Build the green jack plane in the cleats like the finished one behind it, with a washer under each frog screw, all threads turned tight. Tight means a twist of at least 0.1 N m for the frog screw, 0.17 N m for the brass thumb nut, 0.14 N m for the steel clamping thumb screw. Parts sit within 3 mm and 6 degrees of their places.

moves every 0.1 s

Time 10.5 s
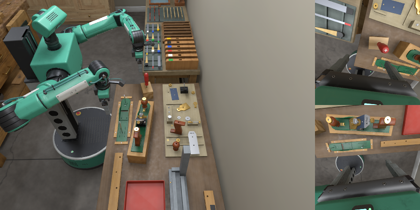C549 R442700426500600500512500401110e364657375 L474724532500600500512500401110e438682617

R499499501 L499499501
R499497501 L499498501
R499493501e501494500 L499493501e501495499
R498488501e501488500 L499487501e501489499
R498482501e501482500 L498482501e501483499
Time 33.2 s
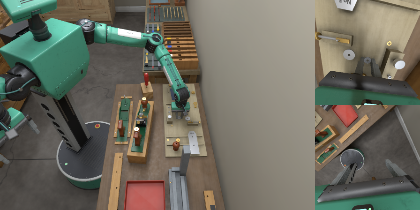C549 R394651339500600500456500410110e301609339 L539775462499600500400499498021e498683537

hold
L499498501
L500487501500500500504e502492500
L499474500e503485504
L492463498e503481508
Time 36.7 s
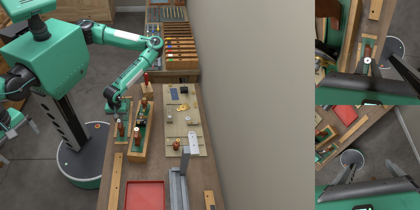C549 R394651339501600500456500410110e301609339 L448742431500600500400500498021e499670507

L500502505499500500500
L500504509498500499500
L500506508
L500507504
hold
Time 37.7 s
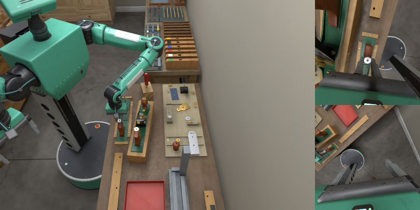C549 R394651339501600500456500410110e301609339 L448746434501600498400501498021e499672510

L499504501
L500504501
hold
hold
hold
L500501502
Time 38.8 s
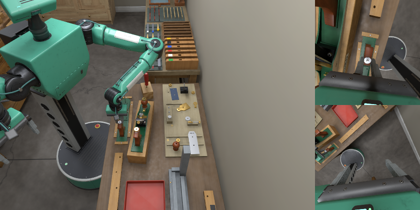C549 R394651339500600500456500410110e301609339 L448749434501600498400501498021e499675510

hold
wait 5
L500500502
L500501502
hold
hold
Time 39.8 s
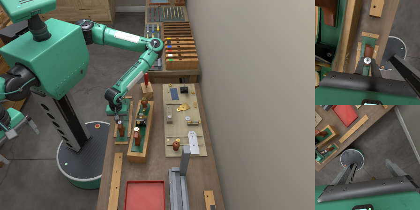C549 R394651339501600500456500410110e301609339 L448749434501600498400501498021e499675510

L500500502500500500510
L500500502500500500508
L500498501
L500487502
L504475504500499500500
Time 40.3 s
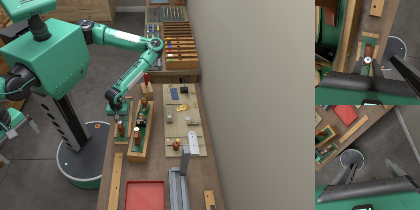C549 R394651339500600500456500410110e301609339 L449747434500600498400500498029e499674510

L517466513500495500500
L529463522500492500508
L538467528500490500500e505476545
L541474531500489500500e502479549
L544483533500488500500e498485550
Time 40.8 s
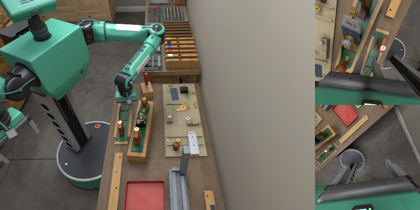C549 R394651339500600500456500410110e301609339 L465730445501600498401500483029e502662530

L546492534501488500500
L549497535501488500500
L549499535500488500500
L550500536500487500500
L550500536500487500500e488497538
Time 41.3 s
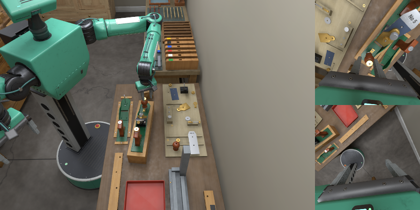C549 R394651339501600500456500410110e301609339 L491728464500600499408500461037e497660556

L550500536500488500500e489496532
L549501536501488500500e489497528
L548504535501488500500e490502523
L548507534500488499500e492502516
L547514535500488499500e493504514
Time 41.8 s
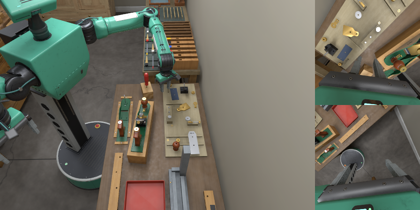C549 R394651339500600500456500410110e301609339 L518730483500600499419499441037e491659571

L547515534500488500500
L547516534501488500500
L547517534501488499500
L546518533500488499500
L546518533500488499500e504506492
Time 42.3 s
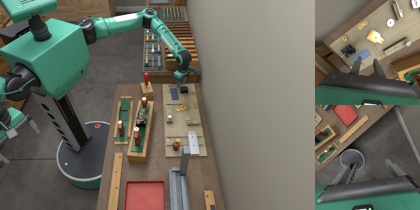C549 R394651339501600500456500410110e301609339 L544739501500600499435499424037e489663574

L546518533500488499500
L545519531500489499500
L538526527501490500500
L530532520500492500500
L517538511500496499500
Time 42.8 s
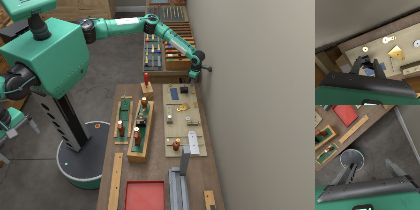C549 R394651339500600500456500410110e301609338 L566753517499600499451499413037e492670566

L505539504e503518485
L500531500e503513487
L499519499
L499508499
hold
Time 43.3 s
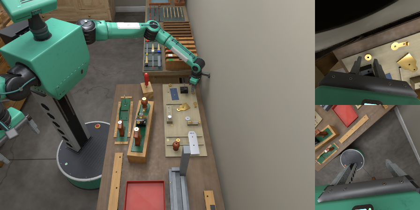C549 R394651339500600500456500410110e301609339 L568767518500600500451500413037e493676561

hold
hold
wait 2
L498499499
hold
L499498499
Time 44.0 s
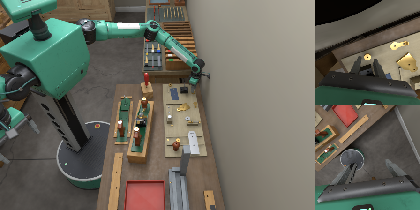C549 R394651339500600500456500410110e301609339 L568767517500600500451500413037e493676561

hold
hold
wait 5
L499507501500499500500
L499514501
L499515500
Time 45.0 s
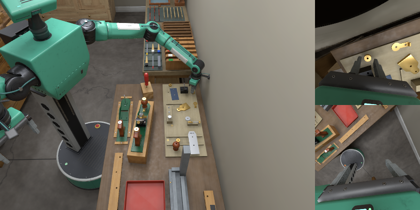C549 R394651339500600500456500410110e301609339 L568770517500600500452500412037e493678560

L500511500
L499508500
L499505500
L499501500
hold
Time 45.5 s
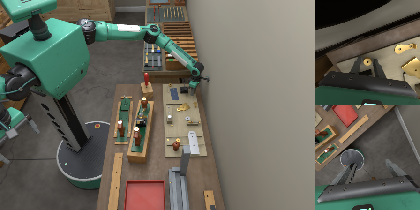C549 R394651339500600500456500410110e301609339 L568774517500600500452500412037e493680558

hold
hold
L499499501501500500480
hold
L499499500500500500500
hold
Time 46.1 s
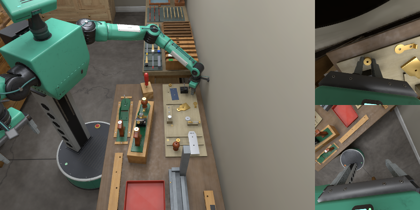C549 R394651339500600500456500410110e301609339 L568774517500600500452500412024e494680558

L499491500
L498479500
L494464497500498500500
L486451492500495500500e499473518
L481443488500493500500
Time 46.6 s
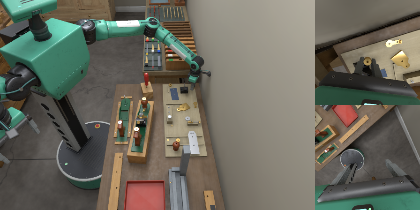C549 R394651339500600500456500410110e301609339 L564757515501600500456501410024e493672565

L479441486500493500500
L478443485500493501500
L477447484500492501500e497478509
L472455481500491501500
L465466476500490500500
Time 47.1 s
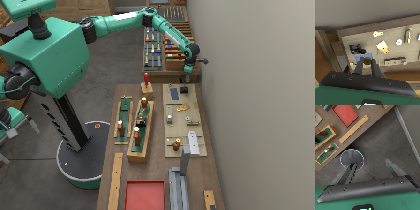C549 R394651339500600500456500410110e301608338 L551730505500600500470500404024e490660573

L458481472500490500500
L452491468500489501500
L449498465499488501500e504497494
L448500464499488500500
L448499465500488500500
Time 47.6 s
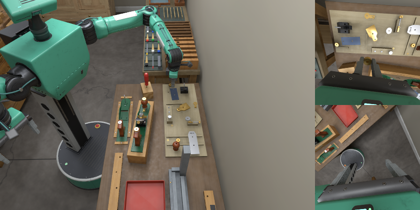C549 R394651339500600500456500410110e301609339 L525727487501600500492500400024e490658573

L448499465500488501500
L448500465500488501500
L448499464499487500500e511500475
L449499464499487500500e512499471
L448499464500488501500e513502465
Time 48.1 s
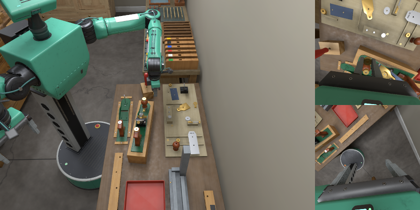C549 R394651339500600500456500410110e301609339 L497727467501600500515500401024e495658561

L448500465500488501500e513503461
Re502499500 L448499465500488500500
L449499466500488500500e510504454
L449500465499488500500
L450508466499488500500
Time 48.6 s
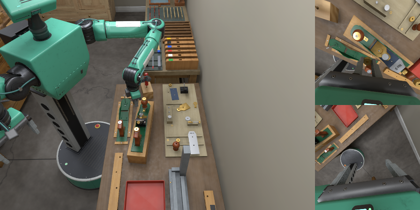C549 R394651339500600500456500410110e301609339 L470728448501600500536500407024e501660537

L453514468499488500500
L457520472500489501500
L464523476500491501500e496518458
L474522483499493500500
L487517493
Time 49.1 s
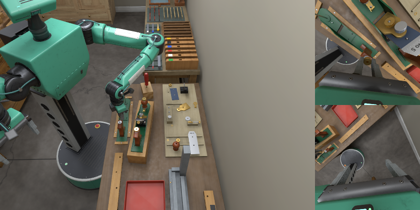C549 R394651339500600500456500410110e301609339 L451739434500600500551500414024e500669513

L495511499
L499505502
L500501502
hold
hold
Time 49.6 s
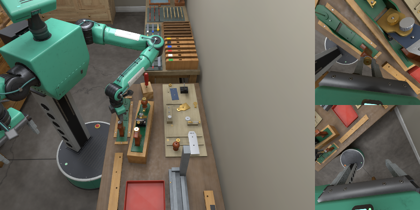C549 R394651339500600500456500410110e301609339 L450741434500600500551500414024e500672512

hold
hold
L500499503
hold
hold
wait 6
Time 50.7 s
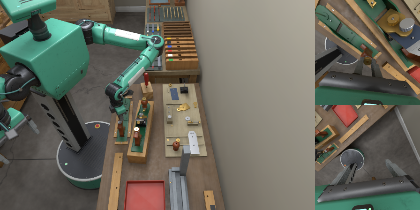C549 R394651339501600500456500410110e301609339 L451741435500600500551500414024e500672512

L496503498
L492506496
L493507497
L497506499
L499504501499500501500
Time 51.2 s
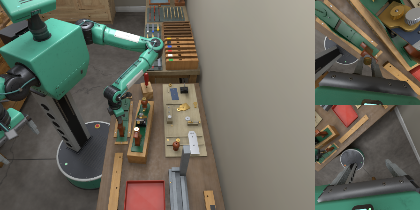C549 R394651339501600500456500410110e301609339 L448744433500600500551500414024e499674509

hold
hold
hold
hold
hold
L500500501
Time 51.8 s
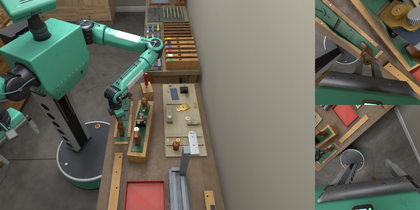C549 R394651339500600500456500410110e301609339 L448745433499600499551500414024e499675510

L500502501
L500503501
L499502501
L499501501
hold
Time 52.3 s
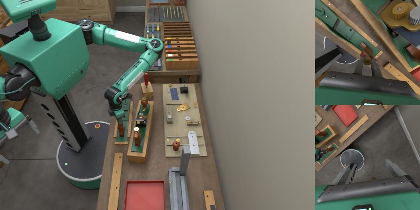C549 R394651339500600500456500410110e301609339 L448746433499600499551500414024e499676510

hold
hold
hold
L500500501500503500500
L500500501500523499500e501492496
L500500502500545499500
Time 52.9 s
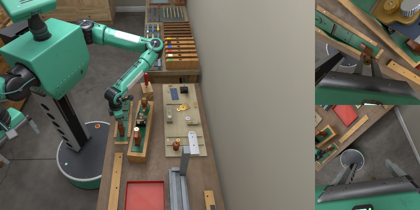C549 R394651339500600500456500410110e301609339 L448747433500600500530500404024e499674509

L500499501499555500500e502484496
L500499501499557500500
L500499501499556499500
L500499501499556499500e501487496
L499499501499558500500
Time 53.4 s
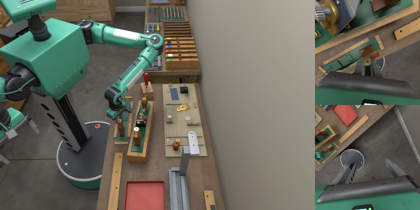C549 R394651339500600500456500410110e301609339 L448747433500600500431500428024e499667507

L499499501500557500500
L499499501499557500500e500486495
L499499501499556500500
L499499501499557500500
L499499501499557500500e499489495
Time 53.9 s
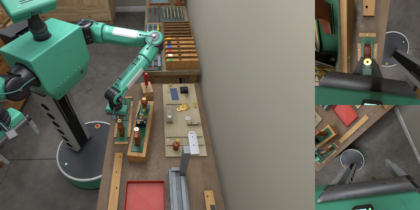C549 R394651339500600500456500410110e301609339 L448747433499600500403499526024e499660504

L499499501499557499500
L499499501499557499500
L499499501499557500500
L499499501500557500500e499489495
L499499501499557500500
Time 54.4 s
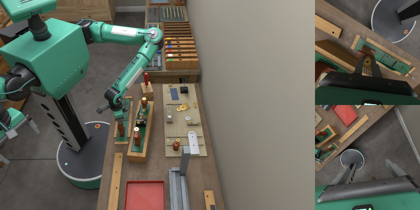C549 R394651339500600500456500410110e301609339 L448747433500600500476500597024e499655502

L499499501499557500500e498490495
L499499501499557500500
L499499501499557500500
L499499502499557500500e498490495
L499499502499557500500
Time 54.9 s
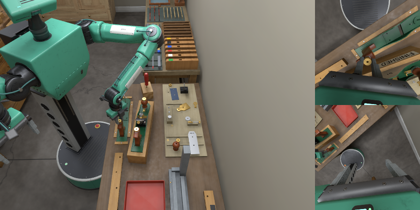C549 R394651339500600500456500410110e301609339 L448747433500600500573500569024e498649499

L499499502499557500500
L499499502499557500500e499493498
L499499502499558500500
L499499502499553500500
L499499502500534500500
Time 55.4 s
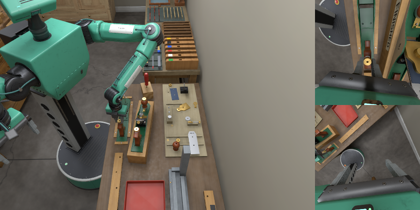C549 R394651339500600500456500410110e301609339 L448747433500600500597500475024e497646497

L499499502500512500500
hold
hold
L499499502500476500510e500501500
L500499501500453500508
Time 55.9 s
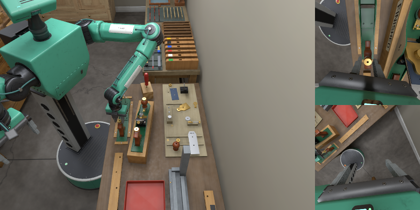C549 R394651339501600500456500410110e301609339 L448747433500600500600500494034e497645497

L500499501500445500500
L500500501500444501500e502508504
L500500501500445501500
L500499501500444500500
L500499501501444500500e501508502
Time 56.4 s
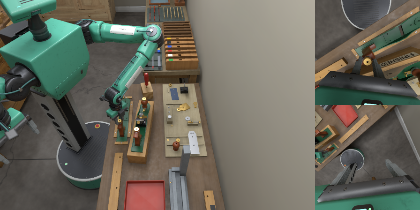C549 R394651339500600500456500410110e301609339 L448747433500600499556501583032e498650500

L499499501501445500500
L499499501500444500500
L500500502500444500500e501510504
L500500502500444500500
L500499501500444500500
